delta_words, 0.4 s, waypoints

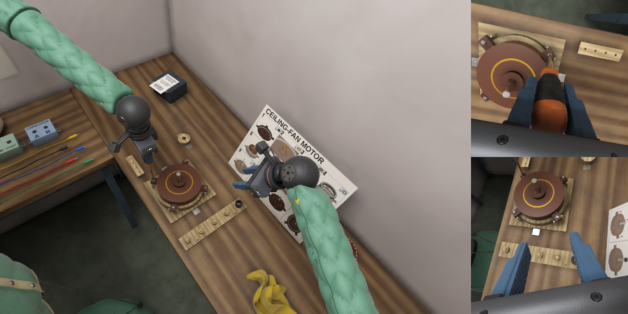R 92 699 407, -55 76 36, 53 -1 85, 46. L -209 775 512, 1 100 0, -59 0 80, 29. Base. Camera 1801, 9 82 56, 99 -10 0

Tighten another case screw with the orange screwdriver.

R right 0 tipaway 0 L up 5 cw 23 close 10 B500500500
